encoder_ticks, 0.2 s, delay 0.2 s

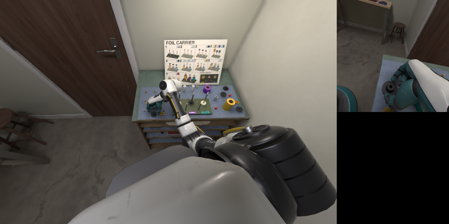R joints 17 3 94 45 -97 -33, 441 -111 33, -30 24 -93, 62 78 0, 19, tips 15 23 124, 15 71 125, 6 44 74, -10 40 66, -21 39 60. Torso joints 404. Base. Camera 58 -32 672, 47 -22 -86, -42 -91 0
2242,2083,3119,2557,939,1670,19,15,23,124,15,71,125,6,44,74,-10,40,66,-21,39,60,404,0,0,2048

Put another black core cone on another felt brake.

2243,2081,3120,2555,939,1671,7,15,31,124,15,61,125,6,44,74,-10,40,66,-21,39,59,404,0,0,2048
